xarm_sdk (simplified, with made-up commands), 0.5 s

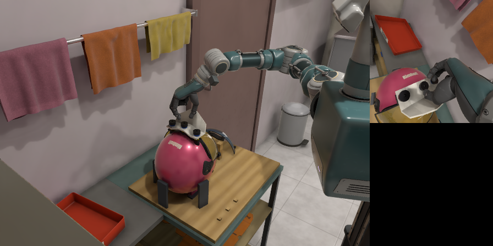R 490 -295 1126, 1 0 -100, 98 22 1, 28, tips 15 25 124, 24 68 125, 6 69 125, -10 40 66, -21 39 59. Base. Camera 308 642 1639, 17 -85 -50, -98 -19 0
arm.set_servo_cartesian([490.0, -294.9, 1125.6, 179.4, 0.2, 102.4])
arm.set_gripper_position(250)
arm.move_thumb(15.3, 25.3, 123.8)
arm.move_index(23.7, 68.3, 124.9)
arm.move_middle(6.0, 68.7, 124.6)
arm.move_ring(-9.6, 39.8, 65.6)
arm.move_little(-20.9, 39.1, 59.3)
base.move(0.0, 0.0, 0.0)

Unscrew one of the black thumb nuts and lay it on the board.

arm.set_servo_cartesian([491.6, -294.7, 1102.1, 179.4, 0.2, 102.5])
arm.set_gripper_position(290)
arm.move_thumb(15.3, 22.7, 124.6)
arm.move_index(23.4, 70.3, 125.9)
arm.move_middle(6.0, 70.9, 125.4)
arm.move_ring(-9.7, 39.9, 65.5)
arm.move_little(-20.6, 39.1, 59.2)
base.move(-0.1, -0.1, 0.0)
